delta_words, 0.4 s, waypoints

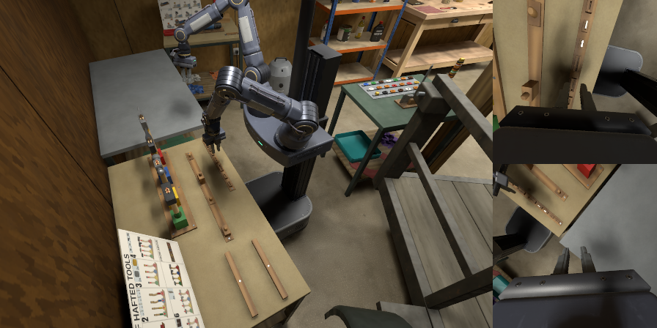R -328 659 1211, -6 98 -16, -95 0 32, 21. L -170 906 917, -1 100 1, 84 1 55, 20. Base. Camera 1746, 0 74 67, 100 1 0

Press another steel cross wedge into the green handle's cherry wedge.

R near 1 tipaway 0 L left 37 down 40 away 76 cw 6 tipright 1 B500500500
